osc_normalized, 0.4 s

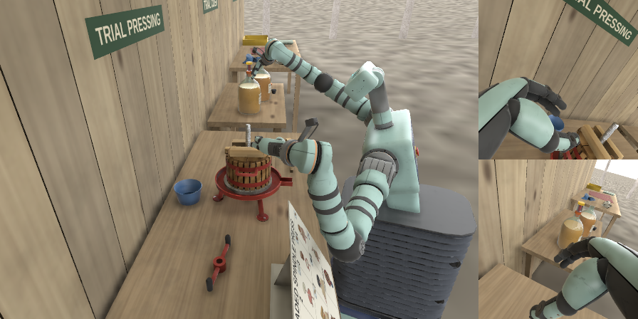R 755 -275 415, 49 16 -86, 33 -95 1, 65, tips 12 0 105, 20 77 106, 6 78 106. L 415 454 430, 33 -89 -31, -94 -35 0, 34, tips 13 -15 105, 20 -62 105, 6 -63 105. Base. Camera 160 1216 816, 36 -80 -48, -91 -41 -2

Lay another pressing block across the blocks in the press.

[0.013, 0.102, -0.436, 0.000, 0.000, 0.000, -0.62, 0.000, 0.000, 0.000, 0.000, 0.000, 0.000, 0.000, 0.000, 0.000, 0.002, -0.003, 0.000, 0.000, 0.000, 0.000, 0.15, 0.000, 0.000, 0.000, 0.000, 0.000, 0.000, 0.000, 0.000, 0.000, 0.000, 0.000, 0.000]
